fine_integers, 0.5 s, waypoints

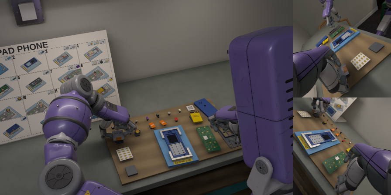R 422 -104 46, -1 0 -100, 96 28 0, 26, tips 16 19 107, 16 75 108, 6 44 75, -10 40 66. L 570 189 29, 0 0 -100, 24 97 0, 18, tips 17 -24 106, 17 -69 107, 6 -44 67, -10 -41 59. Base. Camera -103 397 761, 71 -32 -63, -41 -91 0
42165,-10400,4557,-18847,-25065,31,2592,1606,1858,10680,1625,7506,10754,635,4394,7463,-1002,4036,6630,56998,18917,2919,-3756,-31174,-12,1770,1724,-2392,10626,1696,-6943,10745,604,-4381,6726,-997,-4142,5909,0,0,0

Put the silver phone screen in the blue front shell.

42166,-10395,4578,-18847,-25065,30,2570,1610,1849,10682,1611,7519,10758,636,4398,7471,-1001,4044,6631,54029,12186,4952,-3097,-31256,-42,1419,1703,-2588,10522,1743,-6627,10606,602,-4381,6716,-995,-4144,5900,-12,-10,-1
